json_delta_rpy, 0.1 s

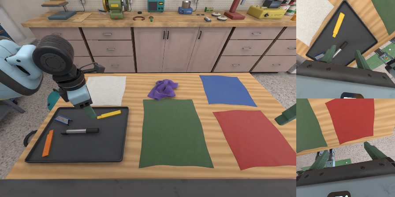R 323 -410 1098, 0 -1 -100, 0 -100 1, 110. L 420 213 1017, 0 0 -100, -86 -51 0, 60. Base. Head 0 49. Camera 168 0 1358, 66 0 -75, 0 -100 0

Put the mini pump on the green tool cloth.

{"left": {"position": {"x": -3.0, "y": 10.8, "z": -8.2}, "rotation": {"roll": 0.0, "pitch": 0.0, "yaw": -3.7}, "grip": 0.51}}
